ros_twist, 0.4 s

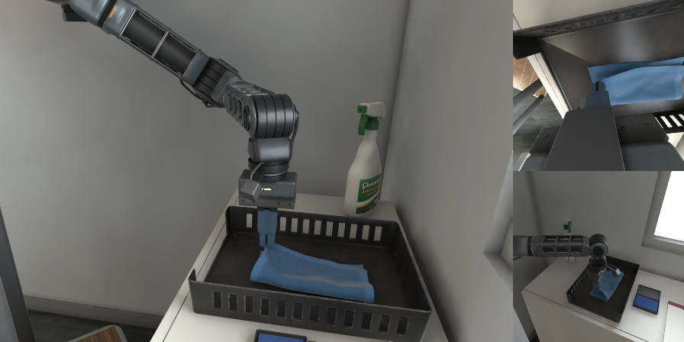R 517 -478 60, 1 -1 -100, 72 -69 1, 3. Camera 167 -933 410, 54 76 -36, 82 -57 2

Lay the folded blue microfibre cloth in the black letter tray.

twist: {linear: {x: -0.006, y: 0.018, z: 0.000}, angular: {x: 0.00, y: 0.00, z: 0.06}}
gripper: {position: 0.000}
